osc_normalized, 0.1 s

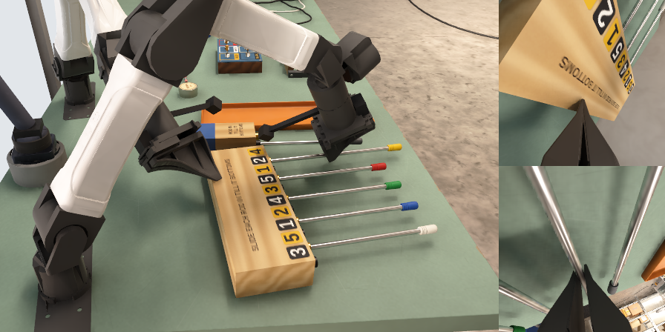R 536 -113 821, 46 21 -86, 5 97 26, 7. L 303 -171 859, 38 -65 -66, 33 -57 75, 0. Camera 194 -795 1310, 21 80 -57, 97 -26 0

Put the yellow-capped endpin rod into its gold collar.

[-0.096, 0.005, 0.001, 0.000, 0.000, 0.000, 1.00, 0.000, 0.000, 0.000, 0.000, 0.000, 0.000, 1.00]
